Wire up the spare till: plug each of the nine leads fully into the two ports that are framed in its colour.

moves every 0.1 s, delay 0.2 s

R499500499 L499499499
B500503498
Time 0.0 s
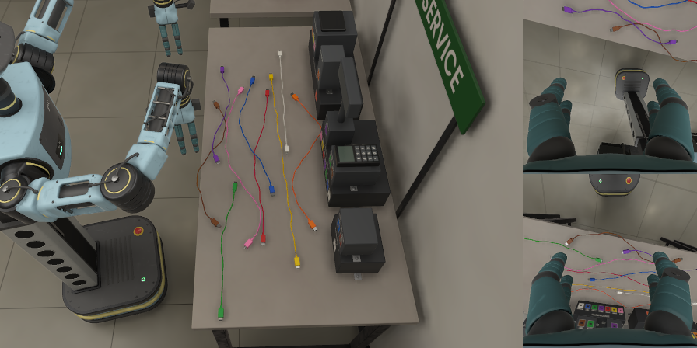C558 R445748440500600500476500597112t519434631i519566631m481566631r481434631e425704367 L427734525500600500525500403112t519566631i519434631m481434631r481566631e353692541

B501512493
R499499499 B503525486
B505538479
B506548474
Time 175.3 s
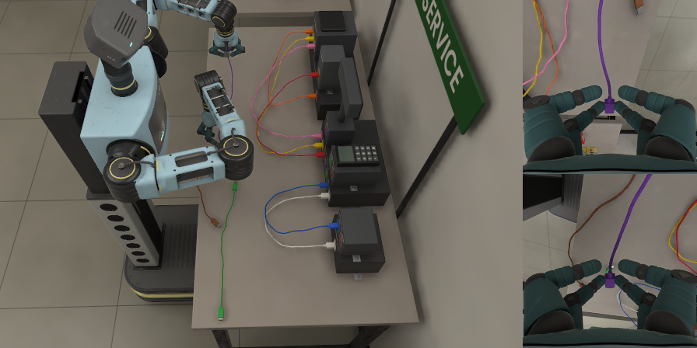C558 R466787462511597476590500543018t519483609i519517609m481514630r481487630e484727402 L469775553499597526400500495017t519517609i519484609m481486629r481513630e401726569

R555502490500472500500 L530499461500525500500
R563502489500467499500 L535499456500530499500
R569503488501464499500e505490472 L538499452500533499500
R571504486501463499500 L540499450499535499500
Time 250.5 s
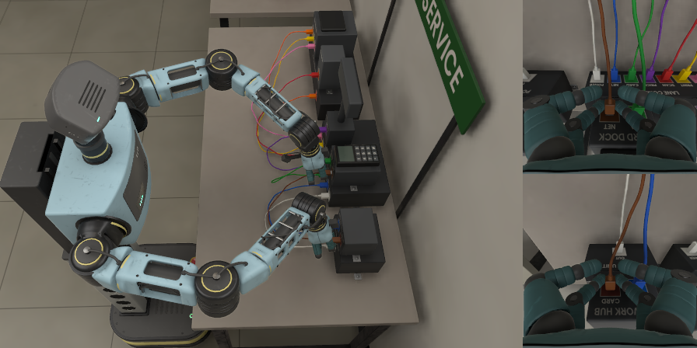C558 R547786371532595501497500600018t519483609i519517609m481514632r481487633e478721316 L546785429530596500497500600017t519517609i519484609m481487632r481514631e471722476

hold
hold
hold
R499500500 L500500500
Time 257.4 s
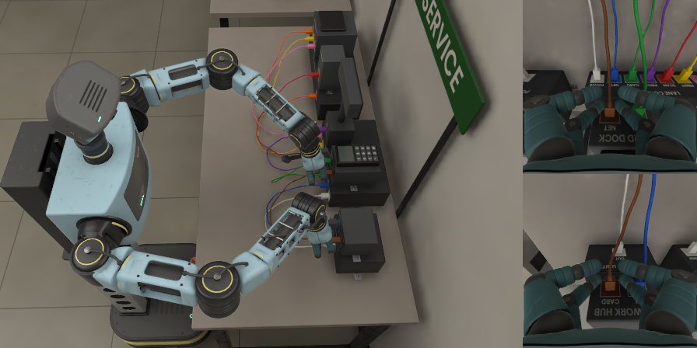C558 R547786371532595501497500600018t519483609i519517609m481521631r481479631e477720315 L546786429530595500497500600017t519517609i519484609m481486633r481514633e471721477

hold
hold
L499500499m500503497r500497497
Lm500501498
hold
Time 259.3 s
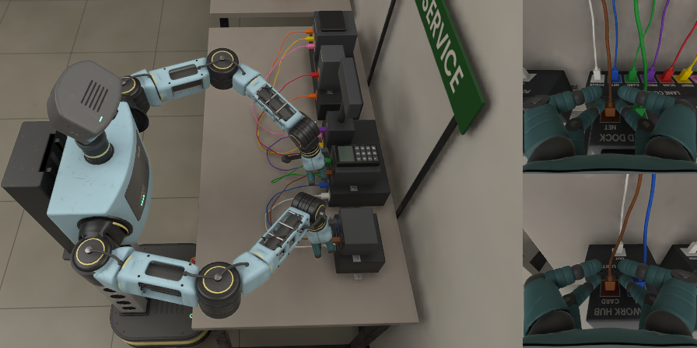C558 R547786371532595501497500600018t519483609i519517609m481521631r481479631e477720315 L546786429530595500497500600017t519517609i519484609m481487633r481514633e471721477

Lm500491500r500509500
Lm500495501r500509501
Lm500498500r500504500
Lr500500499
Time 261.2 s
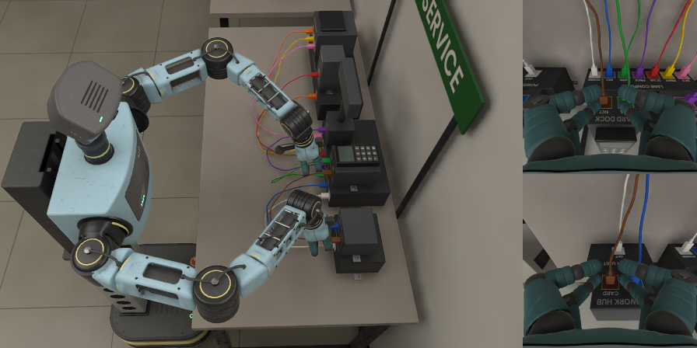C558 R543780371533594502496500600018t519483609i519517609m481521631r481479631e476716310 L540775435534594501496500600017t519517609i519484609m481479632r481521631e464716489

R481480490502487490500e485489469 L478485582500499490500
R480479488502486488500 L479484582501499490500
R478478487503485487500 L479484582501498490500
R478478487503484487500 L479485582502498490500
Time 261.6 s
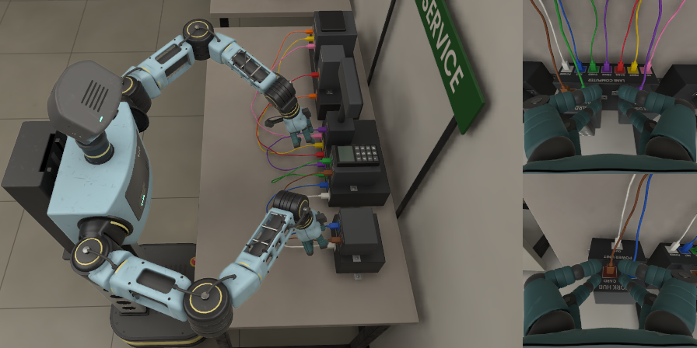C558 R538772369542590507484500599018t519483609i519517609m481521631r481479631e471713300 L534770461544590501496501600017t519517609i519484609m481479632r481521631e445716508

R479479487504484488500 L479485582501498489500
R481481488504485489500 L479485582501498489500
R483482489504487490500 L479485582501498490500
R485484491504489491500 L480485580502498490500
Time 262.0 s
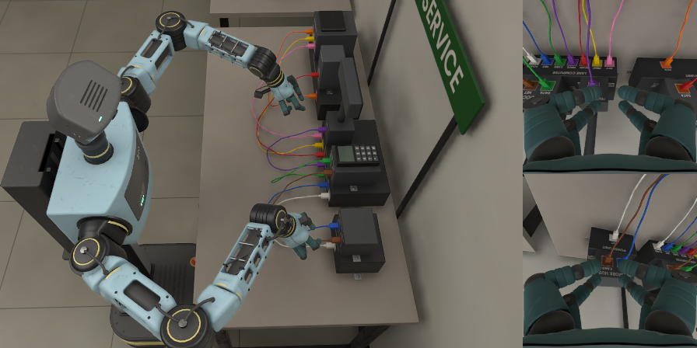C558 R532766365552583518468500595018t519483609i519517609m481521631r481479631e464712290 L528765486554584503494501600017t519517609i519484609m481479632r481521631e428719516

R487486492504491493500 L482486573502499491500
R489489493503493495500 L484488563502499492500
R491491494502495496500 L488491548501499494500
R493493496501496498500 L491493533501499496500
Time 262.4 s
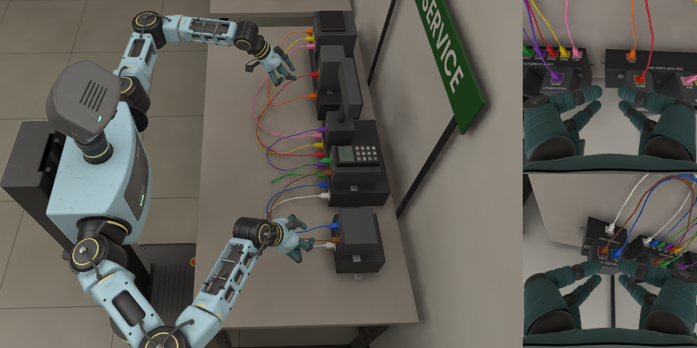C558 R526759362558575530454500589018t519483609i519517609m481521631r481479631e454713279 L521759516564577504493501600017t519517609i519484609m481479632r481521631e408723519

R496496497501498499500 L495496518
R498498498
hold
hold
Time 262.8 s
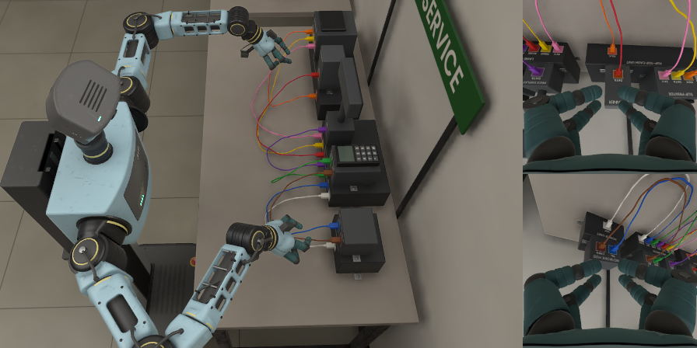C558 R524757361559573534450500587018t519483609i519517609m481521631r481479631e451714277 L519757528568574505492500600017t519517609i519484609m481479632r481521631e405723519

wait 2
L499498498
R499500498
hold
L499499498
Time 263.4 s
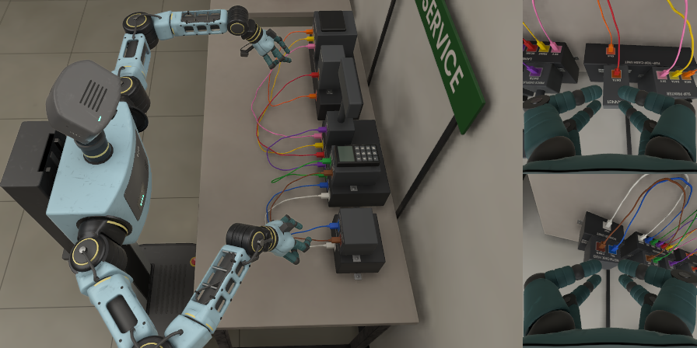C558 R525757361559573534450500587018t519483609i519517609m481521631r481479631e451714277 L519757528568573506492500600017t519517609i519484609m481479632r481521631e405723519

hold
hold
hold
R503503503498504503500
R509508507496508507500
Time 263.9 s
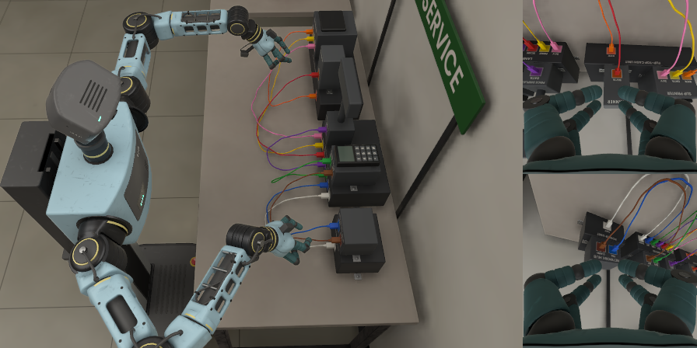C558 R525757361559573534450500587018t519483609i519517609m481521631r481479631e451714277 L519757528568573506492500600017t519517609i519484609m481479632r481521631e405723519

R518515513494515513500
R525520518492519518500
R529524521492523522500
R530525522493524523500
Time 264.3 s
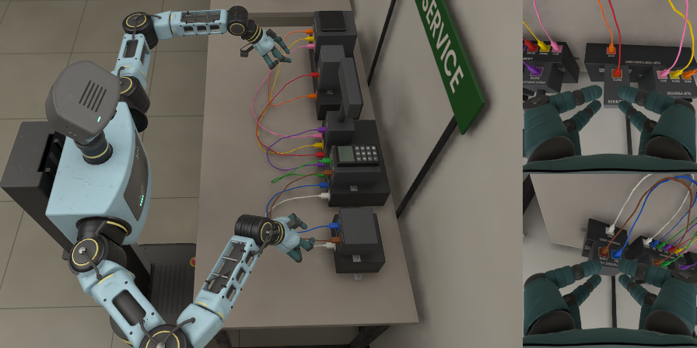C558 R528761363555580524460499592018t519483609i519517609m481521631r481479631e457713282 L519757528568573506492500600017t519517609i519484609m481479632r481521631e405723519

R530528518495524523500e537505567
R530531513497522521500e529510564 L498498499500500499500
R526535507498515514500
R522537502
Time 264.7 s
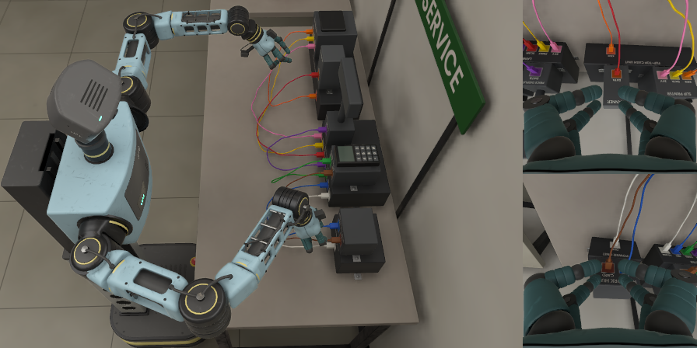C558 R540772370531595504490500599018t519483609i519517609m481521631r481479631e475713309 L519757528568573506492500600017t519517609i519484609m481479632r481521631e405723519

R516531499500503501500 L499499498
R512522498
R507511498
hold
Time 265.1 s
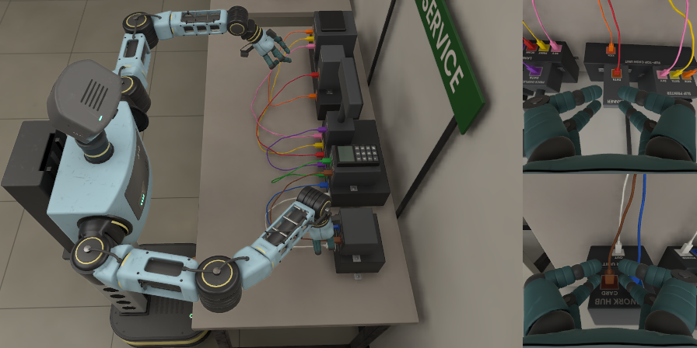C558 R547783371525597501497500600018t519483609i519517609m481521631r481479631e478719318 L519757528568573506492500600017t519517609i519484609m481479632r481521631e405723519

R500501499
hold
hold
Rm500492500r500507500
Rm500485495r500515495
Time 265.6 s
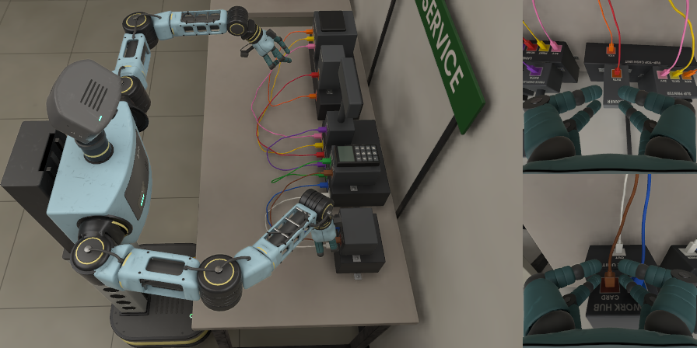C558 R548784371526597501497500600018t519483609i519517609m481521631r481479631e478719318 L519757528568573506492500600017t519517609i519484609m481479632r481521631e405723519

Rm500485495r500515495
Rm500485494r500515494
Rm500486494r500514494
hold
Rm500486494r500514494
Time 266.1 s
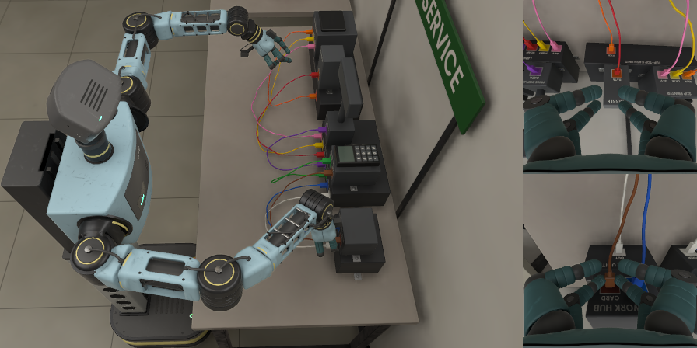C558 R548784371526597501497500600018t519483609i519517609m481513630r481486630e478719318 L519757528568573506492500600017t519517609i519484609m481479632r481521631e405723519

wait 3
R500499499
R502500499
R503500499500500501500
R505501499
R506501499
R507502499
R507502498499500500500
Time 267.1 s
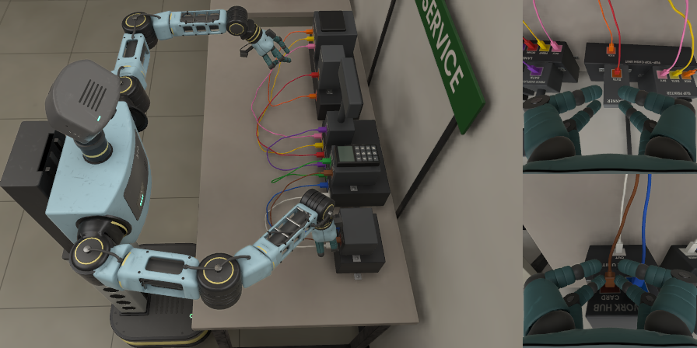C558 R548784371525597501497500600018t519483609i519517609m481513630r481486630e478720320 L518757528568573506492500600017t519517609i519484609m481479632r481521631e405723519

R507502498
R507503498
R507504499500500500500
hold
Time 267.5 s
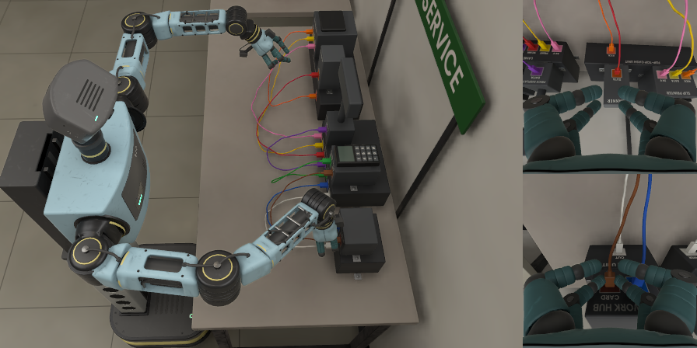C558 R549784371524597500497501600018t519483609i519517609m481513630r481487630e479721322 L518757528568573506492500600017t519517609i519484609m481479632r481521631e405723519

hold
hold
R502501498
R499500498
R498499498
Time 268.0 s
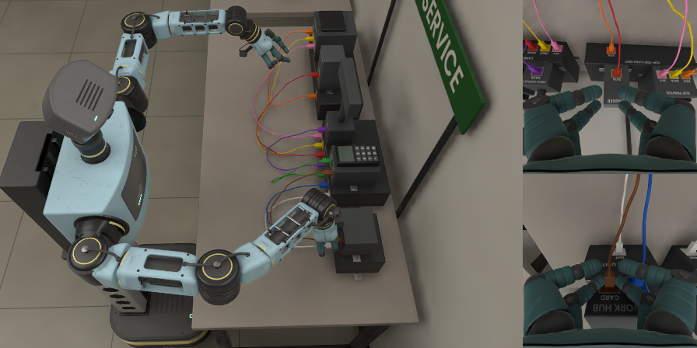C558 R549785371525597500497501600018t519483609i519517609m481513629r481486630e479721322 L518757528568573506492500600017t519517609i519484609m481479632r481521631e405723519

hold
hold
hold
R500500499
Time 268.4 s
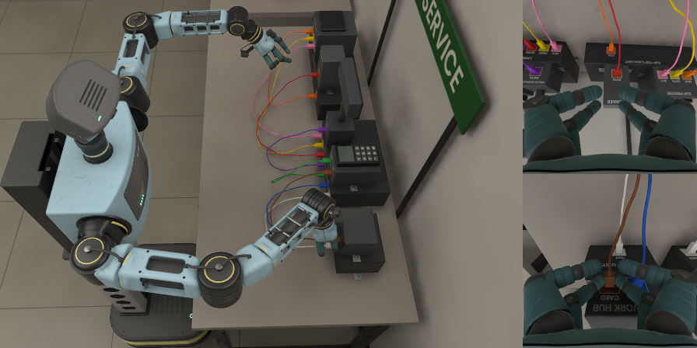C558 R548784371524597500497501600018t519483609i519517609m481513630r481486630e479720320 L519757528568573506492500600017t519517609i519484609m481479632r481521631e405723519

hold
Rm500505500r500495500
Rm500507499r500493499
Rm500506498r500494498
Rm500507499r500492499
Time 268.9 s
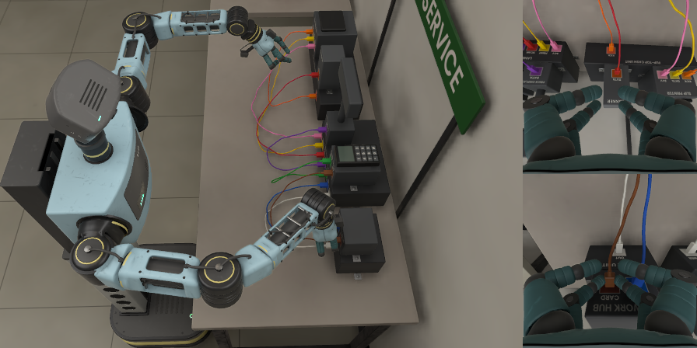C558 R548784371524597500497501600018t519483609i519517609m481515630r481485630e478720320 L519757528568573506492500600017t519517609i519484609m481479632r481521631e405723519

Rm500504501r500496501
Rm500502502r500499502
Rm500500502r500501502
hold
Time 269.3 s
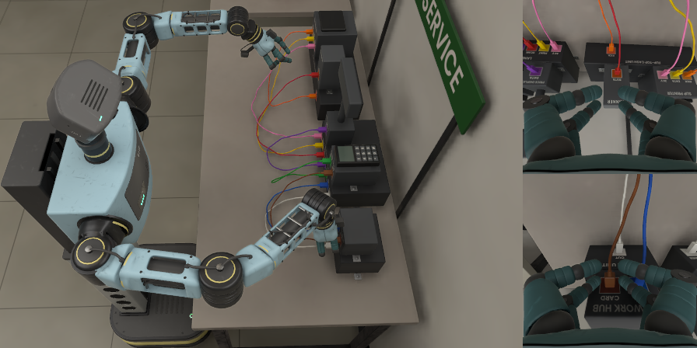C558 R549785371524597500497501600018t519483609i519517609m481522629r481478629e478720320 L519757528568573506492500600017t519517609i519484609m481479632r481521631e405723519

Rr500501501
Rm500500501
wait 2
R494492499
R489484498
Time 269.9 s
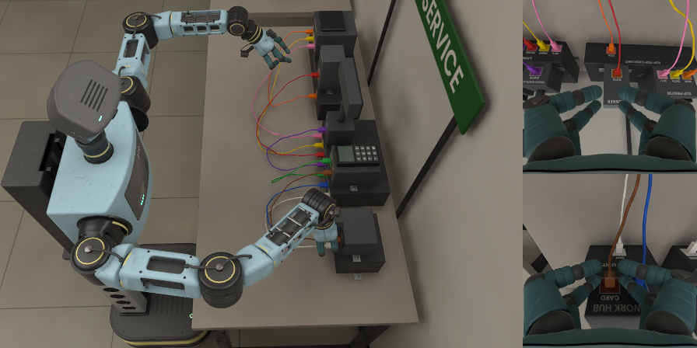C558 R549785371524597500497501600018t519483609i519517609m481522631r481479631e478720320 L519757528568573506492500600017t519517609i519484609m481479632r481521631e405723519

R481474495501497497500
R475469491501492492500e489479465
R470467486502486486500
R467467483503481481500
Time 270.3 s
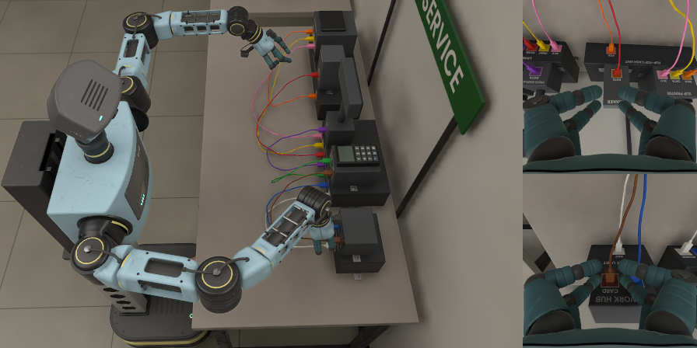C558 R544778371528596502494500600018t519483609i519517609m481522631r481479631e477716313 L519757528568573505492500600017t519517609i519484609m481479632r481521631e405723519

R465467481505477478500
R464467481507475477500
R467470483508477478500
R472475485508480482500
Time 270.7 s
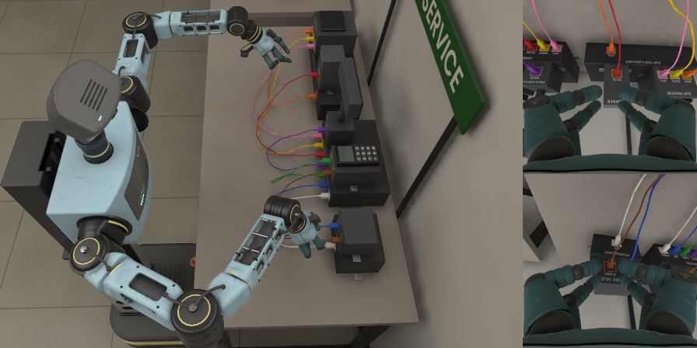C558 R533766365548586515470500595018t519483609i519517609m481522631r481479631e466711292 L519757528568573505492500600017t519517609i519484609m481479632r481521631e405723519

R479480488506486487500
R484485491505490491500
R490490495
hold
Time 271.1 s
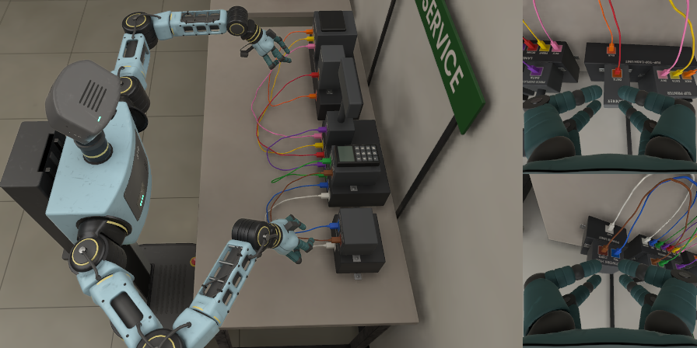C558 R526758361559574532452500588018t519483609i519517609m481522631r481479631e453713279 L519757528568573506492500600017t519517609i519484609m481479632r481521631e405723519

hold
hold
hold
hold
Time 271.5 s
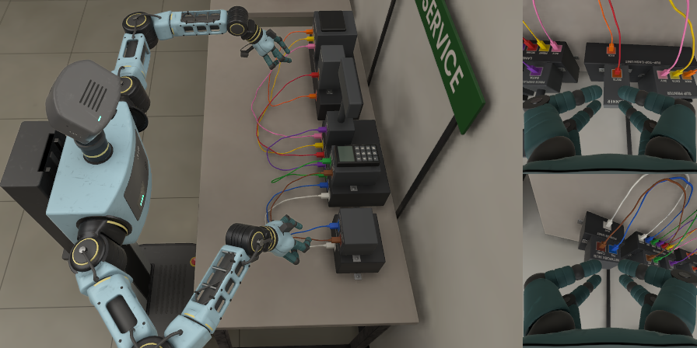C558 R525757361559573534450500587018t519483609i519517609m481522631r481479631e451714277 L519757528568573506492500600017t519517609i519484609m481479632r481521631e405723519

hold
hold
hold
hold
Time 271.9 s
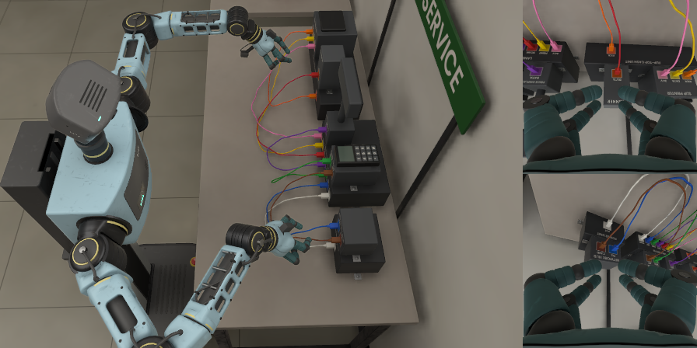C558 R525757361559573534450500587018t519483609i519517609m481522631r481479631e451714277 L519757528568573506492500600017t519517609i519484609m481479632r481521631e405723519

hold
hold
hold
hold
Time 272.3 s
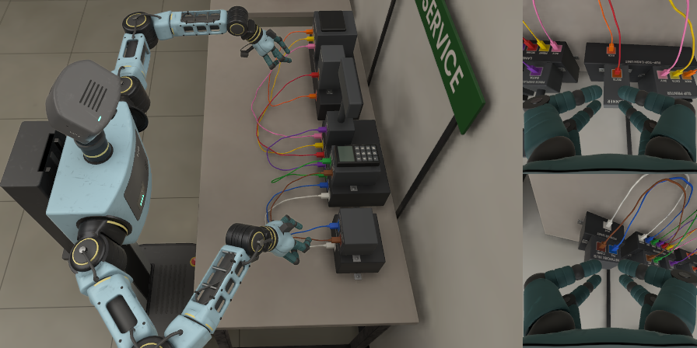C558 R525757361559573534450500587018t519483609i519517609m481522631r481479631e451714277 L519757528568573506492500600017t519517609i519484609m481479632r481521631e405723519

done
